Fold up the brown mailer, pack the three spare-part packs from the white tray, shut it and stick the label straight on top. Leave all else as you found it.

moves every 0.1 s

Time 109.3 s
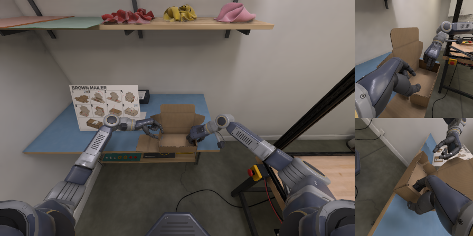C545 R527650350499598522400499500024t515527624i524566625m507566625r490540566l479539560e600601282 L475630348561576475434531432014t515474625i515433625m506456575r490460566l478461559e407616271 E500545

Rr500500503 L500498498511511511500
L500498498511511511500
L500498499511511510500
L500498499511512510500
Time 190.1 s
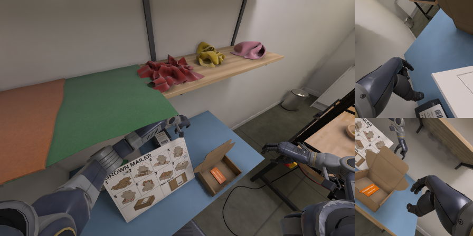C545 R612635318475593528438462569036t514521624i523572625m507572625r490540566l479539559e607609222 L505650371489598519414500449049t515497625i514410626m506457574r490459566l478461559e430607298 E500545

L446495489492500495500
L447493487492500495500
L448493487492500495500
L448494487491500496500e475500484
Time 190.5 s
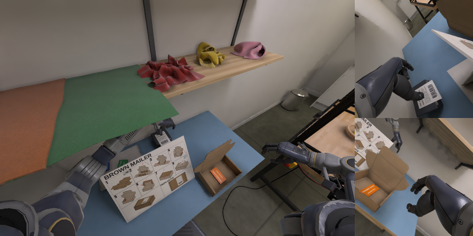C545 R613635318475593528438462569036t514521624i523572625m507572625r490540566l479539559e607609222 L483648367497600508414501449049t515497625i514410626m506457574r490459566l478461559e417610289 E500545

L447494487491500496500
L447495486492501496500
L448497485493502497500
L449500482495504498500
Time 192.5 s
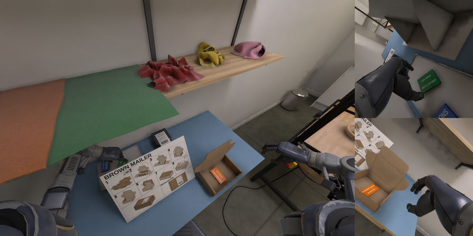C545 R613635318475593528438462569036t514521624i523572625m507572625r490540566l479539559e607609222 L409677332499599517400500494049t515497625i514410626m506457574r490459566l478461559e401619252 E500545

L499513498t500496500i501505500m500500499r500500499
L499524497t500501500i501500500m499500500
L500527497t499500500
L500524498t500501500i500497500m500500501
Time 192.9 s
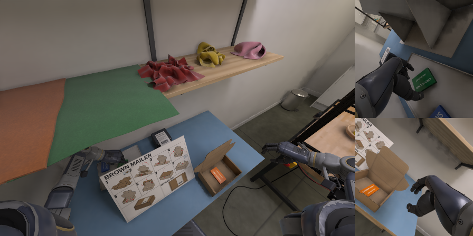C545 R613635318475593528438462569036t514521624i523572625m507572625r490540566l479539559e607609223 L409686331499599517400500493048t515497625i515411626m506457574r490459566l478461559e403620254 E500545

L500521498
L499517499501499500500r500500501
L499509499
L500502499
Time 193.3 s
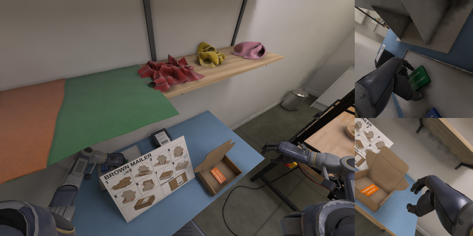C545 R613635318475593528438462569036t514521624i523572625m507572625r490540566l479539559e607609222 L409693331499598518400500493049t515497625i515410626m506457575r490460566l478461559e405621255 E500545

L500500499
hold
Lt500497500i500503500
Li500504500
Lt500496500i500504500
Lt500497500i500504500
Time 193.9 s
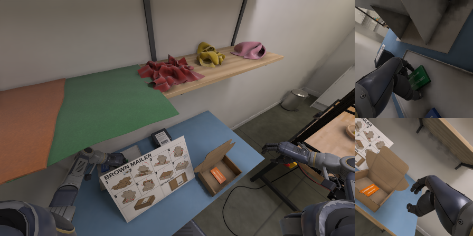C545 R613635318475593528438462569036t514521624i523572625m507572625r490540566l479539559e607609223 L409693331499598518400500493043t515493625i515414626m506457575r490460566l478461559e405621255 E500545

Lt500497500i500504500
Lt500497500i500504500
Lt500497500i500504500
Lt500497500i500505500
Lt500497500i500505500
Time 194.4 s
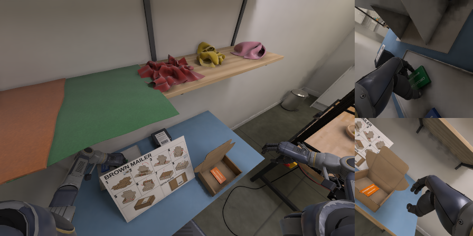C545 R613635318475593528438462569036t514521624i523572625m507572625r490540566l479539559e607609222 L409693331499598518400500493037t515489625i515419626m506457575r490460566l478461559e405621255 E500545

Lt500497500i500505500
Lt500498500i500503500
Lt500492499i500507499m500500498r500500498l501500499
Lt501487499i501513498m500500497r500500497l501500497
Lt500486499i501514498m500500497
Lt501484498i502516498m500500497r500500497
Lm500500497r500500497l500500498
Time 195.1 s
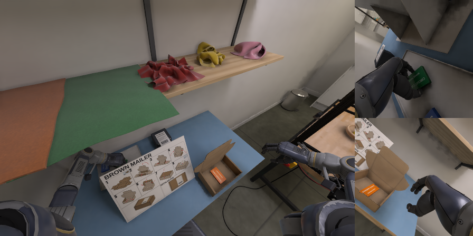C545 R613635318475593528438462569036t514521624i523572625m507572625r490540566l479539559e607609223 L409693331499598518400500493034t515488625i515422625m506456571r490460563l479460557e405621255 E500545

Lm500500497l500500498
Lm500500497r500500497l500499498
hold
L500498499m500500497r500500497l500499498
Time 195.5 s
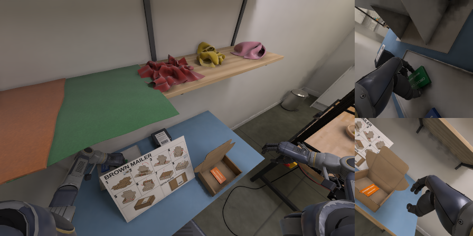C545 R613635318475593528438462569036t514521624i523572625m507572625r490540566l479539559e607609222 L409693331499598518400500493033t515487624i516422626m506456567r490460560l479460554e405621255 E500545

L500490499
L500479499m500500497r500499498l500499498e494497495
L500467499
L500459499
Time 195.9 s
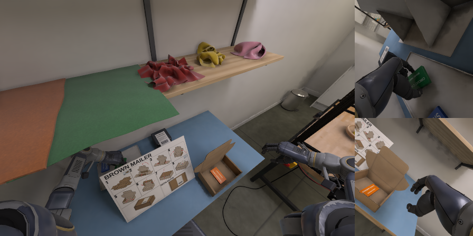C545 R613635318475593528438462569036t514521624i523572625m507572625r490540566l479539559e607609222 L409685331499598518400500493033t515487624i516422626m506456564r490459557l478459552e403620252 E500545

L504455502499499500500m500499499r499499499l500500499
L511456506497496499500
L523461512495492498500e495494508
L534466518493489497500m500499499r500499499
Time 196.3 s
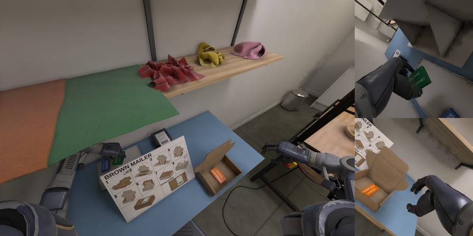C545 R613635318475593528438462569036t514521624i523572625m507572625r490540566l479539559e607609223 L414666334499599514401501486034t515487624i516422626m506455563r490458557l478459551e401619253 E500545

L539469521492487497500
L540470522492486497500
L540470521492486497500
L540471521492486497500
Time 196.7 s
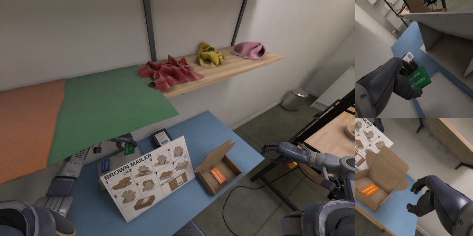C545 R613635318475593528438462569036t514521624i523572625m507572625r490540566l479539559e607609222 L432653343501600501406502467034t515487624i516422626m506455562r490458556l478459551e401616262 E500545

L541474521493487498500e502490528
L544478521495489498500e504490527
L547486519499492499500e510494525
L548493519502494501500e514497522
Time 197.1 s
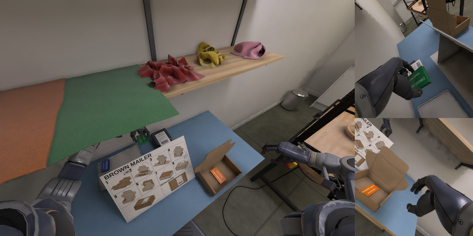C545 R613635318475593528438462569036t514521624i523572625m507572625r490540566l479539559e607609222 L452644352504600494412500452034t515487624i516422626m506455562r490458556l478459551e404612274 E500545

L550501517505496503500e517499521
L551506516507498504500e519500519
L551508515508500504500e520499519
L550509515509500504500
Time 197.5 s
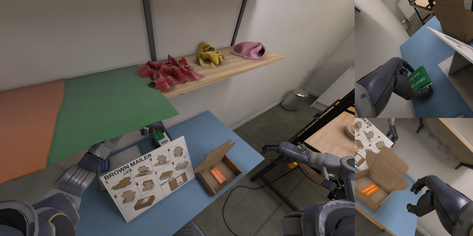C545 R613635318475593528438462569036t514521624i523572625m507572625r490540566l479539559e607609222 L474645360498600502414500449034t515487624i516422626m506455562r490458556l478459551e412611284 E500545

L549509516509500505500
L550509515509500505500
L550509515509500505500
L550508513510500505500
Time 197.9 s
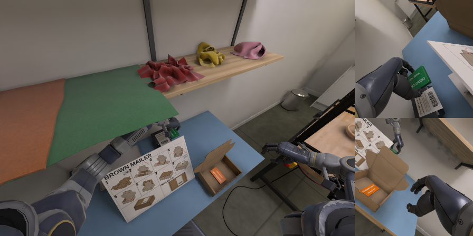C545 R613635318475593528438462569036t514521624i523572625m507572625r490540566l479539559e607609222 L496649367491599514414499449034t515487624i516422626m506455562r490458556l478459551e424609293 E500545

L551503509512500506500e532491519
L551498503514500508500
L546492494516500509500
L541486486517500509500
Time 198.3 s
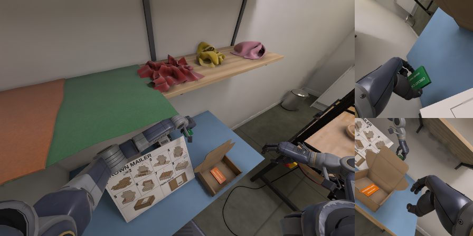C545 R613635318475593528438462569036t514521624i523572625m507572625r490540566l479539559e607609222 L518649370480592533414500449034t515487624i516422626m506455562r490458556l478459551e439606300 E500545

L537480477514500508500
L534475470510500506500
L527472464504500502500
L521471460497500498500e514493505
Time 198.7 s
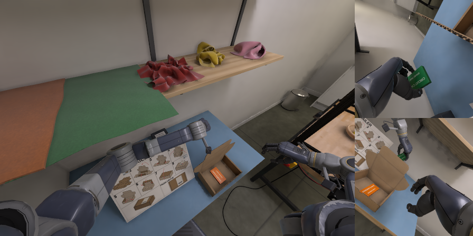C545 R612635318475593528438462569036t514521624i523572625m507572625r490540566l479539559e606609222 L532640360473585546414500449034t515487624i516422626m506455562r490458556l478459551e449605302 E500545

L517470459493500496500e512492505
L516470458491500495500e513493504
L515470458490500495500e515493503
L517472458490500495500e518492503
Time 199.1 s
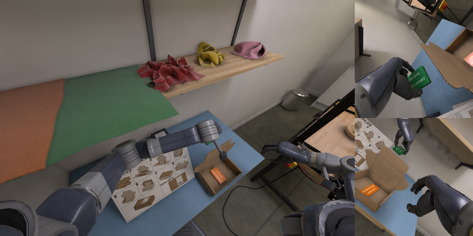C545 R612635318475593528438462569036t514521624i523572625m507572625r490540566l479539559e607609222 L541625340479591535414500449034t515487624i516422626m506455562r490458556l478459551e454602303 E500545

L522477458492500495500
L528485459495500497500
L534497462
L538509467500500501500
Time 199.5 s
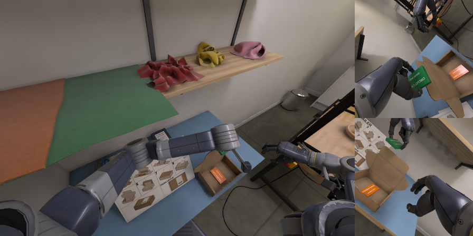C545 R612635318475593528438462569036t514521624i523572625m507572625r490540566l479539559e607609222 L553619322484595528414500449034t515487624i516422626m506455562r490458556l478459551e466599302 E500545

L535523474
L527534481500500499500
L513544490498500498500e502514489
L502551498497500497500e490518491
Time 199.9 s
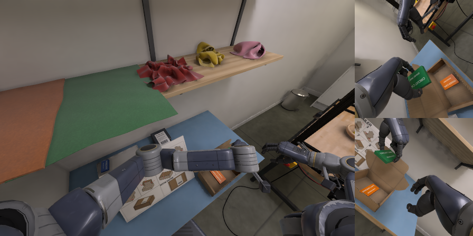C545 R612635318475593528438462569036t514521624i523572625m507572625r490540566l479539559e606609222 L565634314483595527414499449034t515487624i516422626m506455562r490458556l478459551e474602297 E500545

L497554502496500496500
L496554502495501496500
L497554502495500497500t502485498i500516497
L497550502496500497500
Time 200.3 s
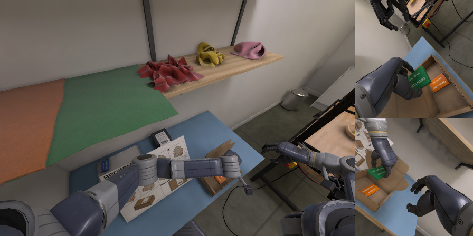C545 R612635318475593528438462569036t514521624i523572625m507572625r490540566l479539559e607609222 L565658314487597520414499448034t515487624i515422626m506455562r490458556l478459551e470611292 E500545

L498530500
L498509500
hold
hold
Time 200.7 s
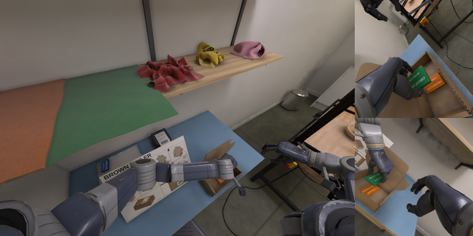C545 R612635318475593528438462569036t514521624i523572625m507572625r490540566l479539559e606609222 L565666315489598518414500449034t517488624i514423625m506455562r490458556l478459551e468613290 E500545

hold
Lt499485498
L499507499
L499520500e502501498
L498530500
